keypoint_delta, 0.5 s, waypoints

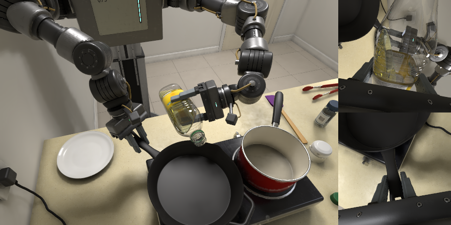R -90 526 357, 34 91 -26, -61 0 -79, 27. L 28 441 420, -94 32 -8, -33 -92 19, 77. Camera 656, -1 73 68, 100 1 0

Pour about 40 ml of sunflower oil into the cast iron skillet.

R500500500492500491507500510 L500501499503503499494490515
